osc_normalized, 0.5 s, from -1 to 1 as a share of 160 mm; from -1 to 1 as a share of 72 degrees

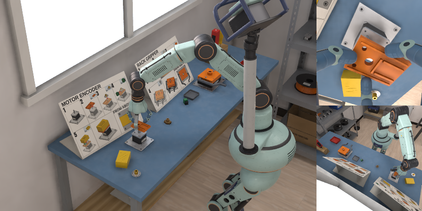R 436 357 118, -2 0 -100, -100 4 2, 48, tips 0 -27 136, 32 13 138, -32 13 139. Base. Camera -603 1759 1479, 45 -68 -58, -83 -56 1

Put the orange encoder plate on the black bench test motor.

[-0.026, -0.003, -0.066, 0.009, -0.016, 0.010, 0.53, 0.000, 0.000, 0.000, 0.000, 0.000, 0.000, 0.000, 0.000, 0.000, 0.000, 0.000, 0.000]
